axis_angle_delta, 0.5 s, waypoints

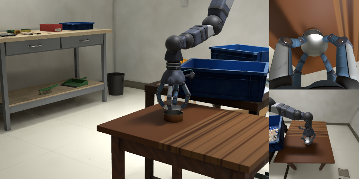R 437 -60 71, 0 0 -100, 94 34 0, 66, tips 0 -40 146, 43 0 147, 0 43 147, -42 0 147. Base. Camera 1733 753 484, -77 -60 -22, -62 79 0

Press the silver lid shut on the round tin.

position: -0.4 -0.3 -0.1; rotation: -0.76 0.63 -0.19 0.1; gripper: 5.1; thumb: 0.0 0.7 -0.2; index: -1.2 0.0 -0.3; middle: 0.0 -1.2 -0.3; ring: 1.1 0.0 -0.3
